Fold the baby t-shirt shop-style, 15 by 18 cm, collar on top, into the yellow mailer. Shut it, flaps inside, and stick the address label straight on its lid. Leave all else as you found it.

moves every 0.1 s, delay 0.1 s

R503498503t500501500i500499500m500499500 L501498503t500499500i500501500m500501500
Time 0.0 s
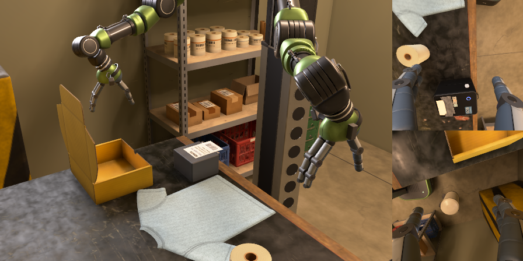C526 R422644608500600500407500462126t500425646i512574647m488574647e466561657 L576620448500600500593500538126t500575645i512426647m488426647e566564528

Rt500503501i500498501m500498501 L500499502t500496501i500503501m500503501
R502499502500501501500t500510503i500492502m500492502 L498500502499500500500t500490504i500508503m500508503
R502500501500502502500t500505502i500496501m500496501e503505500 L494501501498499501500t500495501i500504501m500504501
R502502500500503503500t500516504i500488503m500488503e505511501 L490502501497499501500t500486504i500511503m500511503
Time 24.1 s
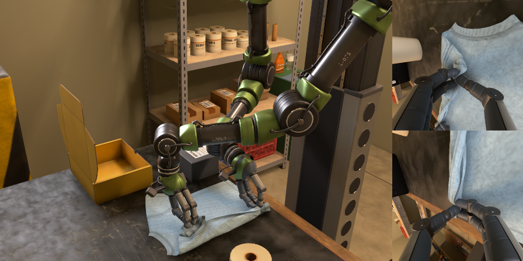C526 R545680502538577449454564562000t500495641i512505644m488506644e556616610 L494679480538577449454564561000t500505641i512493644m488494644e565606501

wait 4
L502500499
R502500499
hold
hold
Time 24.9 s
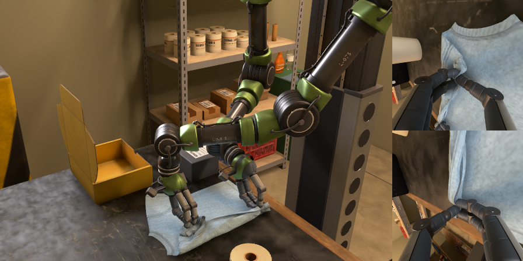C526 R545680501538577449454564562000t500495641i512505644m488506644e556616610 L494679479538577449454564562000t500505641i512493644m488494644e565607501

hold
hold
R500500502t500520488i500483492m500482491 L501500501t500483491i500515493m500514493
R499500503501500500500t500508496i500493497m500492496 Lt500486493i500513494m500512494
R498501504502500501500t500495503i500504502m500504501 L500500502t500491496i500509496m500508497
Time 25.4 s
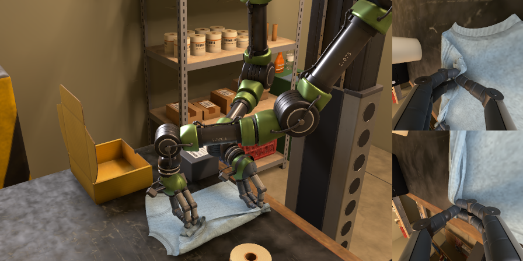C526 R545680501538577449454564562000t500495641i512505644m488506645e556616610 L494680479538577449454564562000t500505641i512493644m488494644e565607501

R498501504503500502500t500488504i500510503m500509502 L499500502t500503501i500498500m500498500
R498500504504500504500t500487504i500511502m500511502 L499499503501500501500t500511504i500491502m500491502
R498499504505500505500t500491502i500508501m500507501 L498499504502500502500t500513504i500490502m500490502
R498498504507500506500m500504500 L498498505505500503500t500512503i500491502m500490502
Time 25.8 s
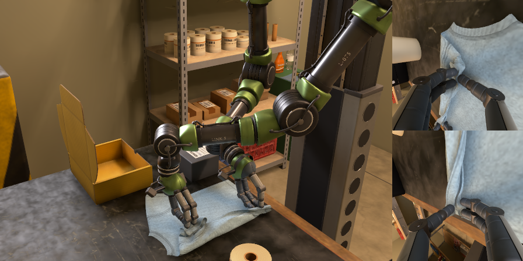C526 R544681503536580452452560564013t500484645i512514647m488514646e557616611 L494680480538577449454564562006t500511644i512489645m488489645e565606501

R498498504509500507500t500497500i500503500m500503500 L498498505507500505500i500494501
R498498504510500507500 L498498504508500506500
R498498503510500507500t500497500i500503500m500503500 L498498504508500506500t500503500i500496500m500497500
R499498502508500506500 L498498503506500505500
